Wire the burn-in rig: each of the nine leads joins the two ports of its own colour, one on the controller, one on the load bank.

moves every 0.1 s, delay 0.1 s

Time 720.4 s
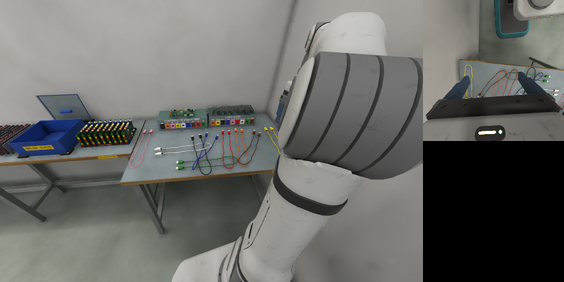C540 R570577364500600500404501471110e529525280

hold
B503500498
B511500494
B521500486
B530499477
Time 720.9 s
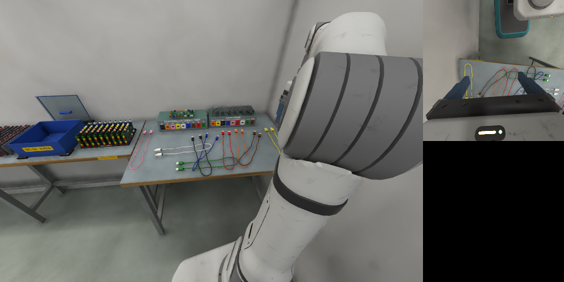C540 R570577364500600501404501471110e529525280

B538499469
R501500500 B545499463
B549498459
B551498457
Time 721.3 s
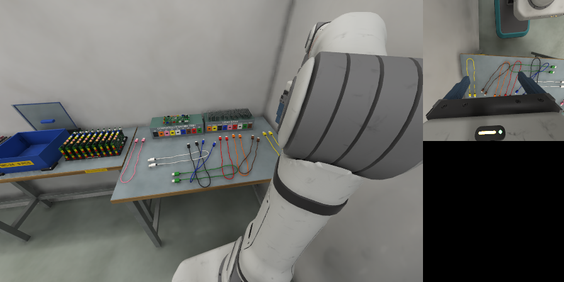C540 R571577363500600501404501471110e530525278

B550497457
B546497459
B539497464
B531496473
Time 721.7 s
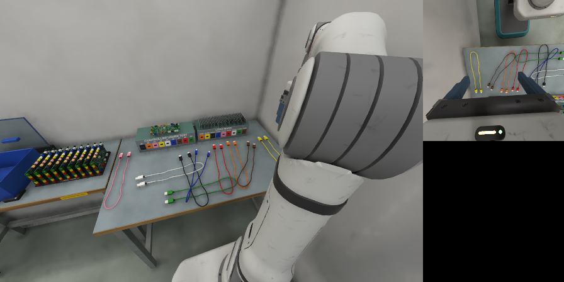C540 R571577363500600500404500471110e530525278

B522495482
R499500500 B511495493
hold
hold
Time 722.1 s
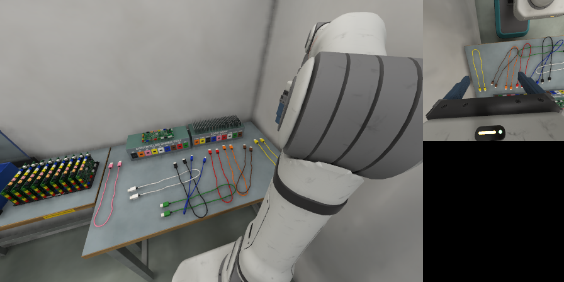C540 R570577364500600500404500471110e529525280

hold
hold
hold
hold
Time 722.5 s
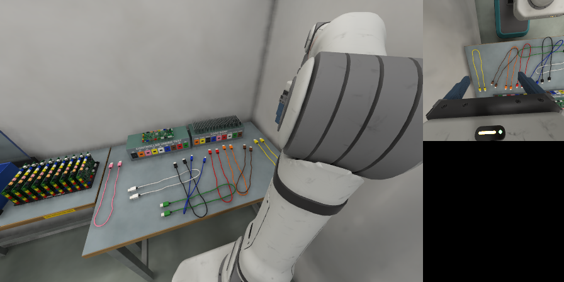C540 R570577364500600500404501471110e529525280

hold
R482512506500499500460 B500500500
R463525512500499500460
R451532516500498500460
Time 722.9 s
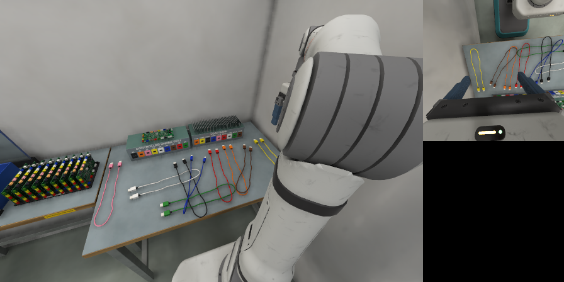C540 R563582366500600500405501470100e528525280

R449534516500498500460
R448535516500498500460
R447535517500498501461
R447535517500498501500
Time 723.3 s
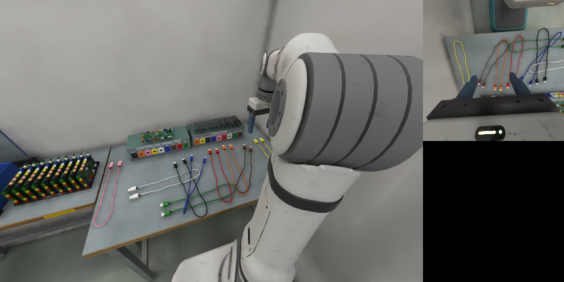C540 R541597373501600500406501467064e526525282

R447535517500498501476
R447535517
R447536517501498500491
R447536518
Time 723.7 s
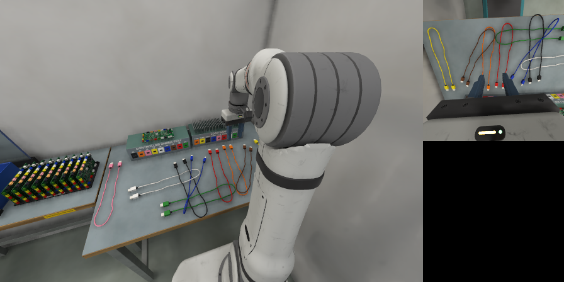C540 R521610379501600500406500465037e524526289

R447535517500498501500
R448535518500498501500
R448535518500498501495
R447535518500498501500
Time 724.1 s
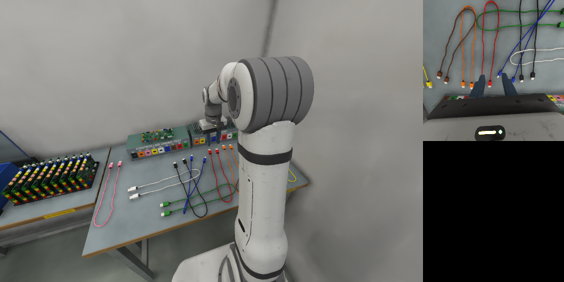C540 R496627388501600500408500462032e516531306

R447536517501498501497
R447536517501498501500
R448535517500498500497
R451533517500498500500
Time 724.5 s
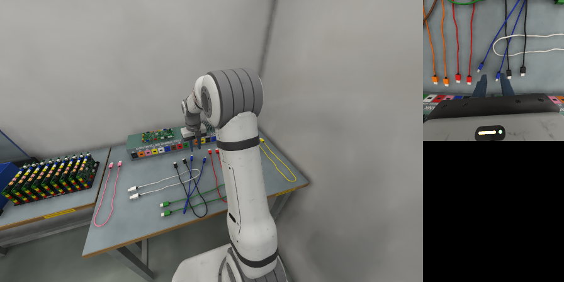C540 R473642395501600499409500459026e504539320

R457529515
R474517509
hold
R500499501
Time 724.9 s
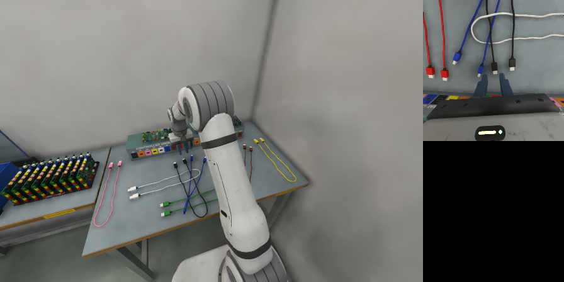C540 R462650399501600499409501458026e497545326

hold
hold
hold
hold
hold
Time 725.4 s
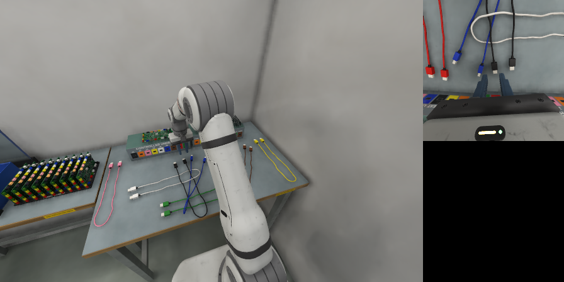C540 R462650399500600500409500458026e497545326

hold
R502509495500497501500
R502520490500495501500
R502529492
R500531496
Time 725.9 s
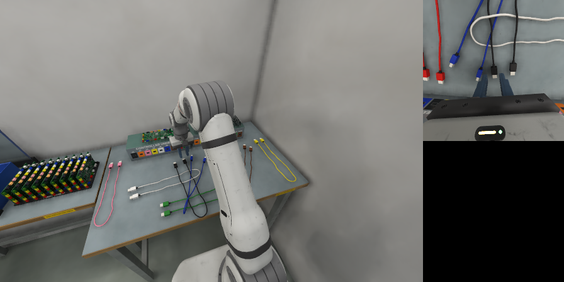C540 R462657397499600500411499454026e496546328

R500527499
R500519500
R501510500
hold
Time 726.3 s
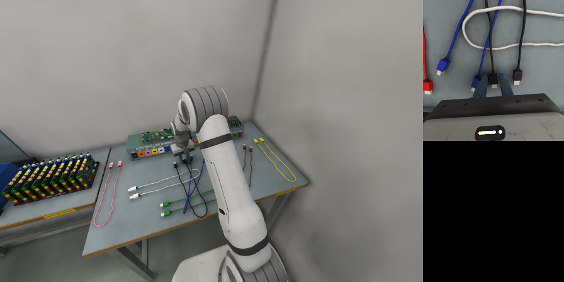C540 R462666396500600500411499454026e494550331

hold
R500499500501500500474
hold
hold
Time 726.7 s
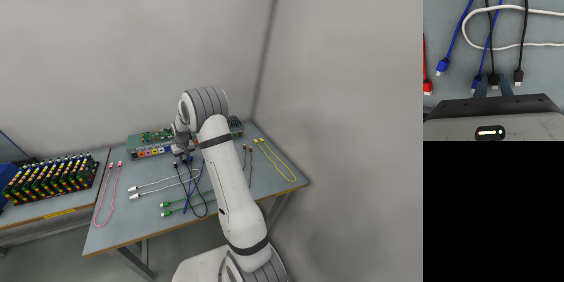C540 R462666396499600501411500454024e494550331

hold
hold
hold
hold
R500500500
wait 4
R499500500
hold
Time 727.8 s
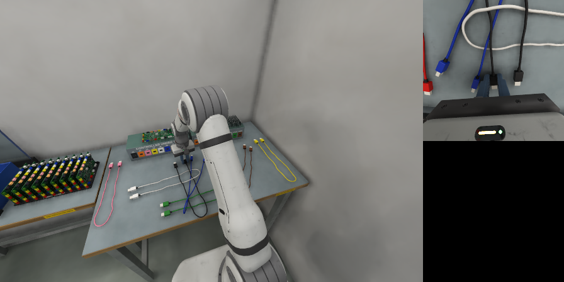C540 R462666396500600501411500454017e494550331

hold
hold
R500486500
R502470501
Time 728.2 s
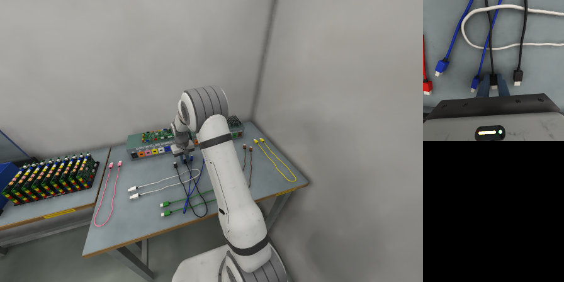C540 R462664396500600501411500454017e495549330

R510462508500501500500
R520466517500503500500
R532480529501506501500
R543492537502507501500
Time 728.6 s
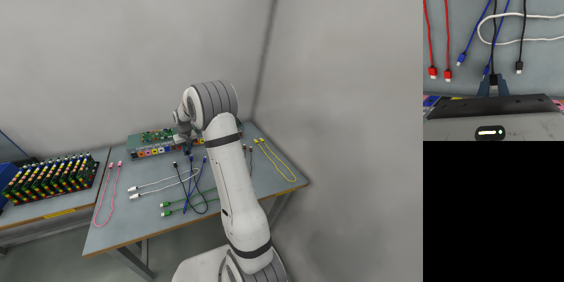C540 R470651403499600501409499458017e501545328

R548499542502508501500
R547501542503508500500
R544503539503508500500
R539507534502506500500
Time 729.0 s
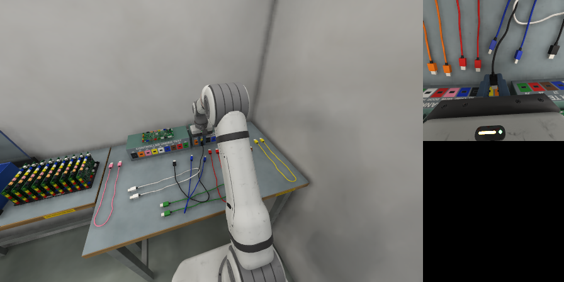C540 R490651421498600505405499469017e509550337

R525515521501504500500
R509520508
R501514501
R500505500501500500500
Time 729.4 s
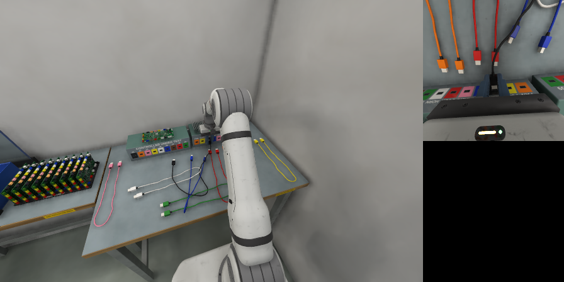C540 R497658426498600506404500473017e512555342

hold
hold
R499500502
R498500504
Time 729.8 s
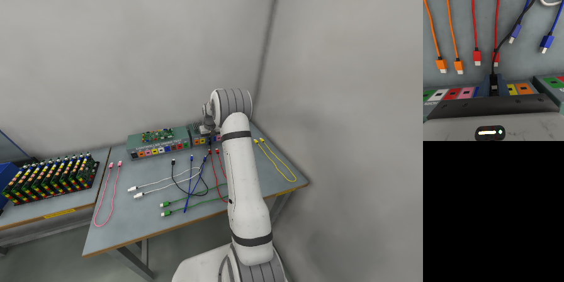C540 R496658427498600506404500473017e511555342

R498500505500500499500
R499500505
R499500506
R498500505
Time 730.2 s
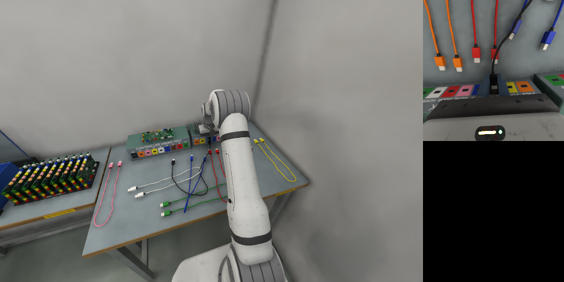C540 R496658429499600506404501473017e511556344

R499500504
R499500503
hold
hold
R497500509
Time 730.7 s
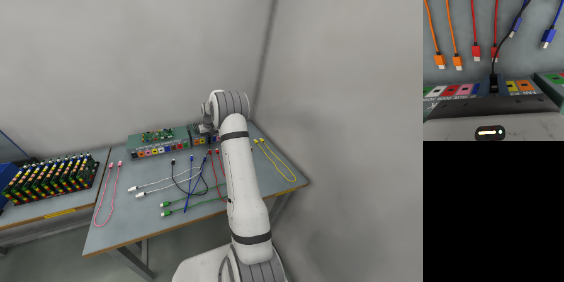C540 R496658429499600506404501473017e511557345

R496500514
R496500513
hold
R499501504
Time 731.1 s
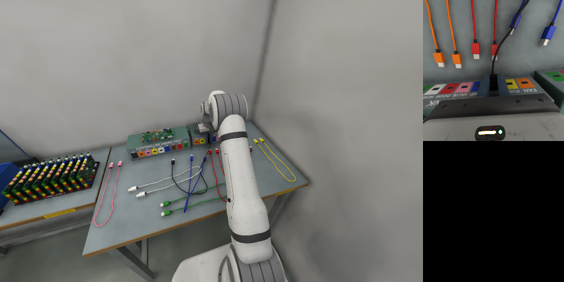C540 R495658432500600504404501473017e510560347

R500501500
R500500499
hold
R500500499
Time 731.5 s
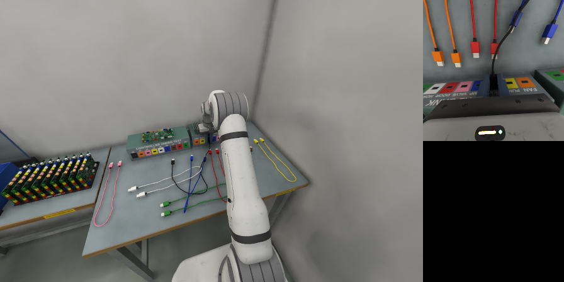C540 R495658431499600506404501473017e510558345

hold
R500500499499500500510
hold
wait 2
R500497500
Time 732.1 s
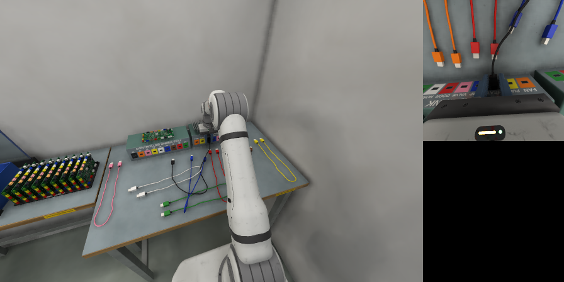C540 R495658431499600506404500473027e510559345

R499486499
R495475497
R479477486500502500500
R462487474499504500500
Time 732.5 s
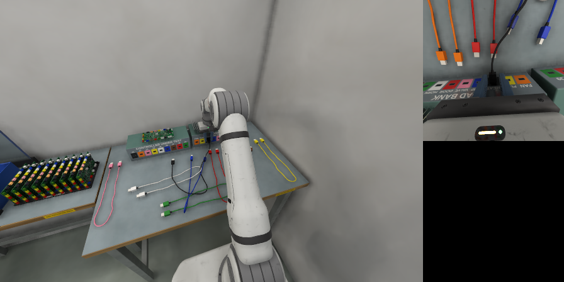C540 R493651430499600506404500473027e509555342

R452495467498505500500
R451498466498505500500
R450500466498505500500
R450499466498505500500
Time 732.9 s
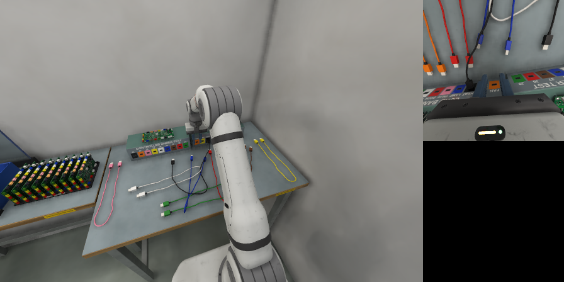C540 R473649416499600504402500480027e500550334

R450500466498505500500
R451500467498505500500
R457500471498505500500
R466499477498504500500
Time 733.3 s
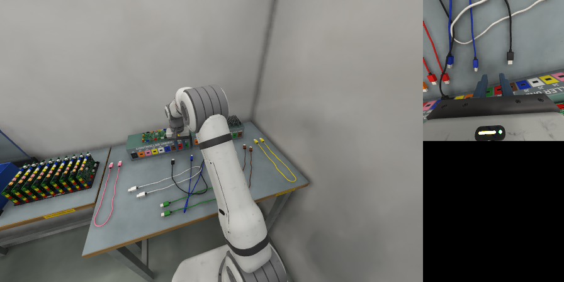C540 R454649404500600502401500487027e493549329

R481500487
hold
R500500500
hold
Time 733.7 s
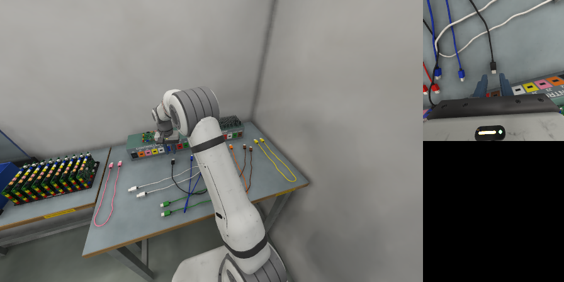C540 R445649397500600500400500491027e489549327

R500501499
R501510495
R501521491
R501530493500499500500
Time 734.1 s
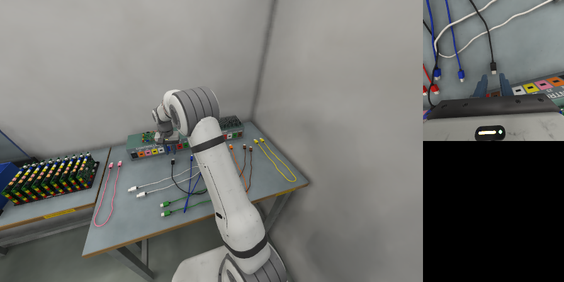C540 R445652396500600500400500491027e488550327

R501533497
R500528499
R500519500
R500510500
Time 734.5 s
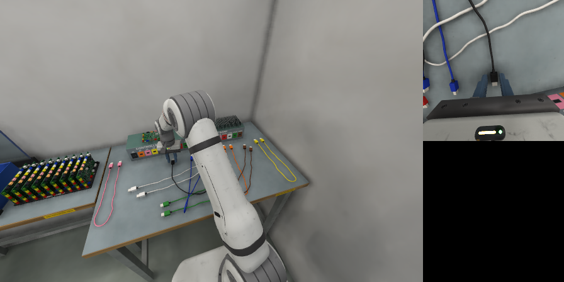C540 R445665395500600500401500490027e486553330

hold
hold
R500499499501500500473
hold
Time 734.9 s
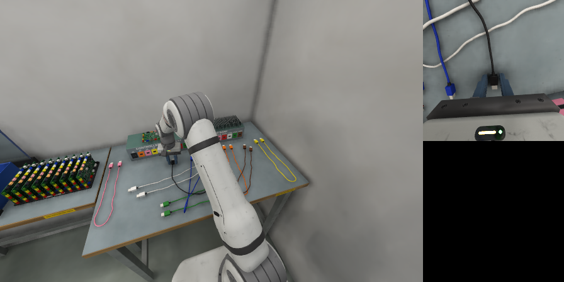C540 R445666395500600500401500490027e486554331

R500499500500500500500
R500500500
hold
hold
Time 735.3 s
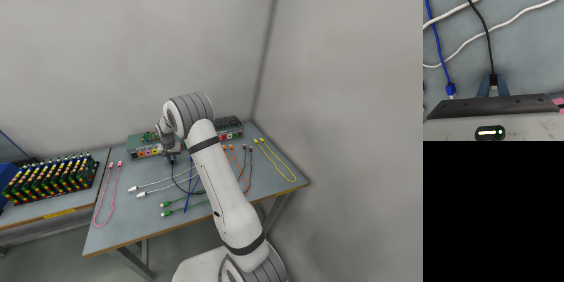C540 R445666395500600500401500490017e486554331

R500483500
R497468500
R484461499500498500500
R468467498500496500500
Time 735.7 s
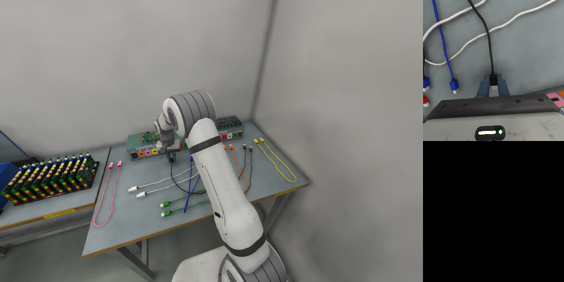C540 R444658395500600500401500490017e486550327

R451481497501494500500
R439493496501493500500
R433500496501493500500
R433501497501492501500
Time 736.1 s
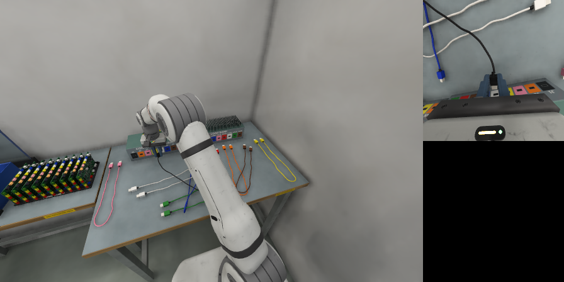C540 R422650393500600501402501481017e475558327

R436502497501492501500
R442505497501493501500
R463515497
R486521499
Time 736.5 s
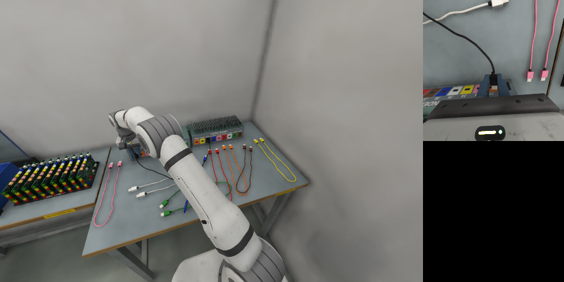C540 R396652392500600502405501470017e462572329

R498515500
hold
hold
R501499500
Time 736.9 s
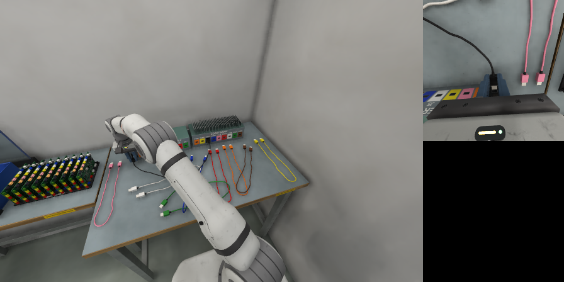C540 R395658392499600502405500470017e461574329

hold
hold
R499500503
R498501506501499500500
R498502507
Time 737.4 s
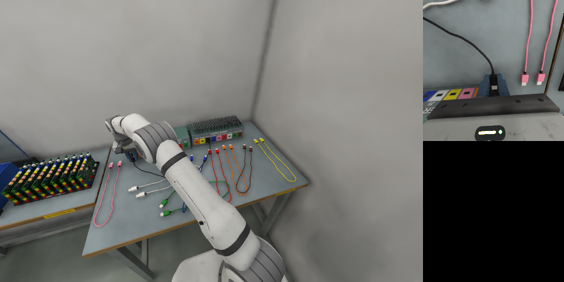C540 R394658393499600503405500470017e460575330

R498501507
R496500511
R495499515
R496499513
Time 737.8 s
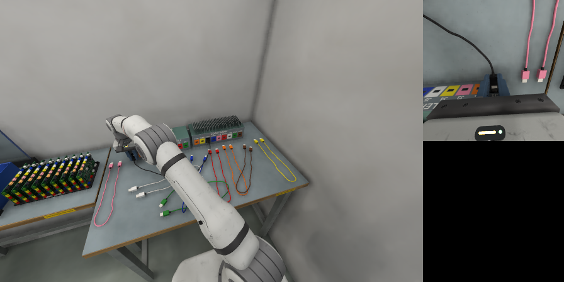C540 R393658396500600503405501470017e459580333

hold
R499499504
R501500500
R501499499
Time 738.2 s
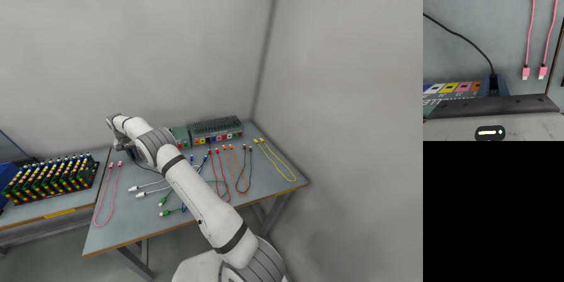C540 R393658397500600502405500470017e459580333

hold
hold
hold
hold
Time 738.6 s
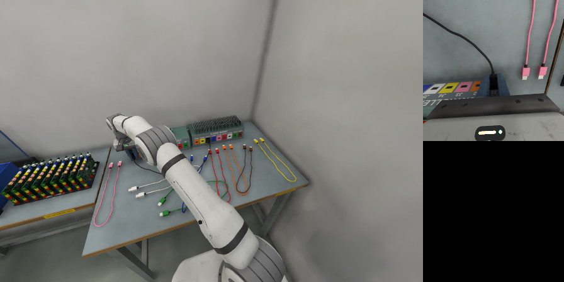C540 R393658397499600503405500470017e459579332

hold
R501499499500500500510
hold
hold
hold
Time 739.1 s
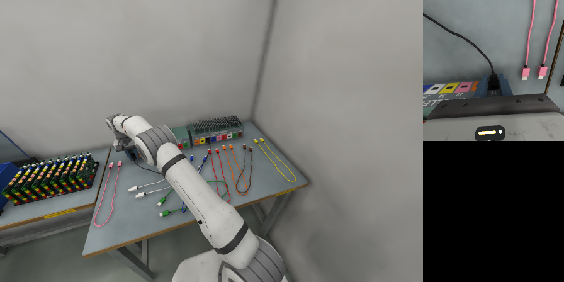C540 R393658397499600503405500470027e459579332

R500498500
R502486501
R507473501500501500500
R528475501500505500500
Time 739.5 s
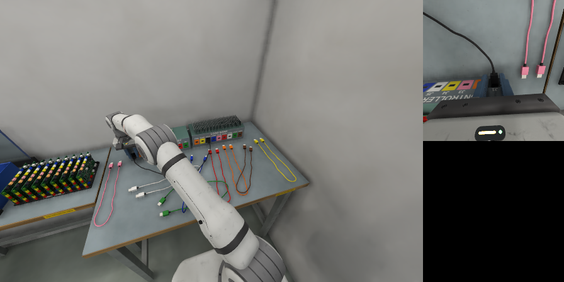C540 R394654397499600503405500470027e460578332

R552488502499508500500
R565496503499510500500
R567499503499510500500
R566500502499510500500
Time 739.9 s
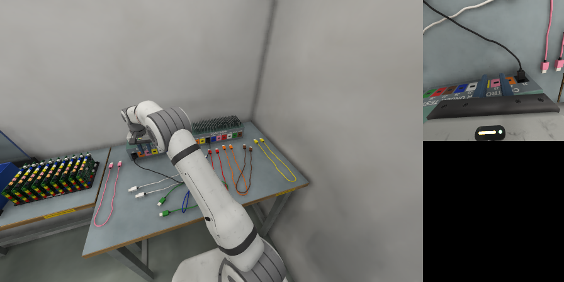C540 R419649398499600502401500483027e475559329

R566499503499510500500
R566499503499510499500
R565500503499510499500
R565500503500510499500
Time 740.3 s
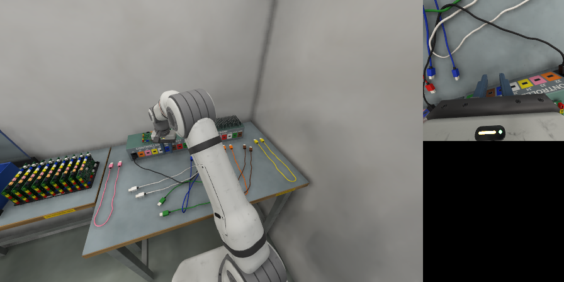C540 R447649400499600501400499498027e490549327

R566500503500510499500
R566499502499510500500
R565499503499510500500
R560500503499509499500
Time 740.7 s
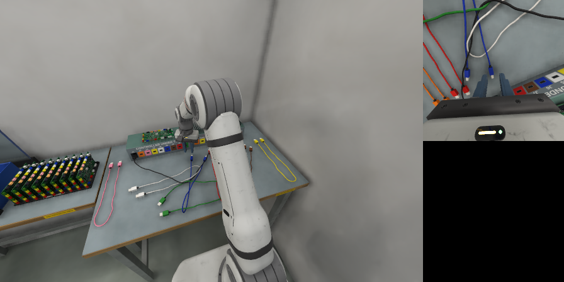C540 R476649401499600501401499513027e504543325

R551500502500508499500
R531500501500505499500
R512499500
hold
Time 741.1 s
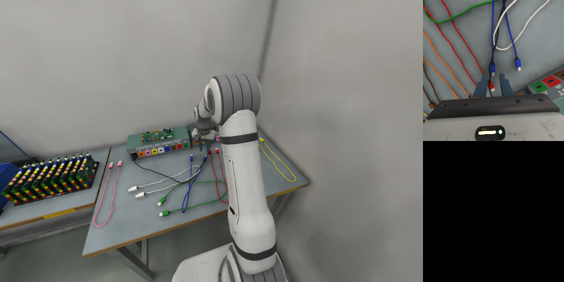C540 R490649401500600500402500520027e510541325

R499500500500500500500
hold
R499501501500500500497
R496510511500503500496
R494522521500506500500
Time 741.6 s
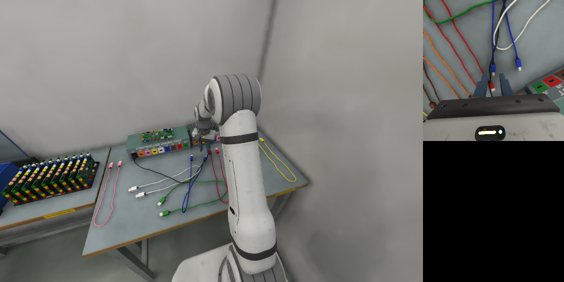C540 R490650402500600500402500521027e509542327

R494531519499506500500
R497531511500504501500
R504520503502502504500
R511508498503500508500
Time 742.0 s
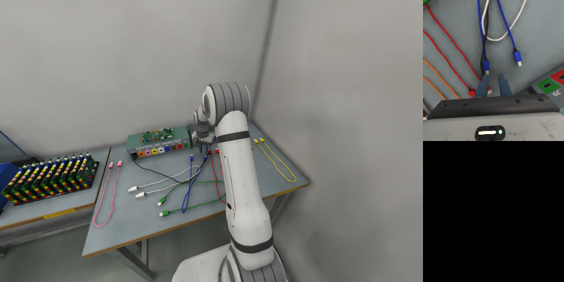C540 R488662408499600500404499528023e508549335

R512501495504500513500
R508500495505500517500
R505500495505500518500
R504500493505500517500
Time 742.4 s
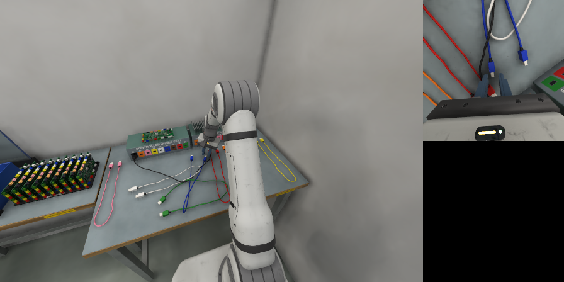C540 R492663407479597506406478527023e516546333

R501500487504500512500
R497500481502500506500
R495501484
R497503494500500501500
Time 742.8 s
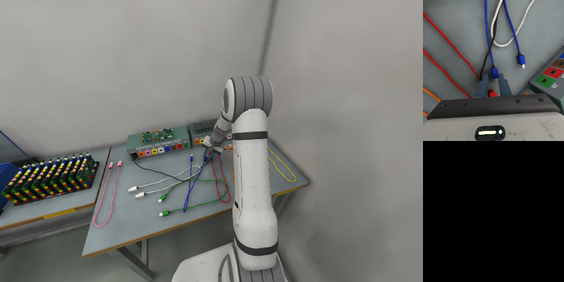C540 R492663401465593511411463526023e518543329

R498503500
R497502501
R496501501
R496501501
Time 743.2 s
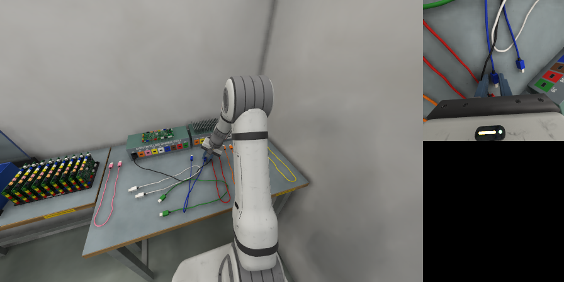C540 R491664401464593511411462526023e518543330

R497501501
R496502501
R496502501
R497502501
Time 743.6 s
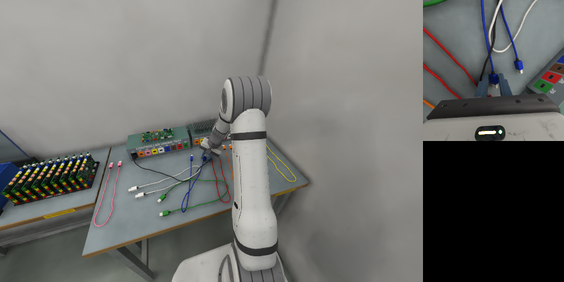C540 R489665401464593511411462526023e517544330

hold
R500500500500500500497
R500500500500500500496
hold
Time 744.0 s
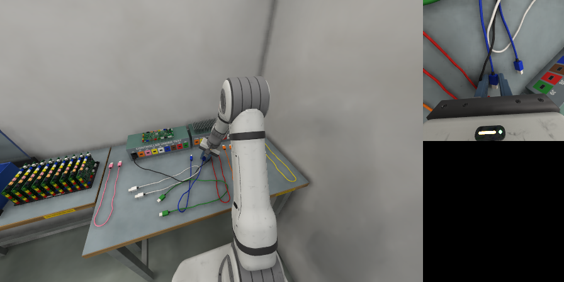C540 R488665401464593511411462526023e517544331

hold
R500500500500500500497
hold
R500500500500500499500
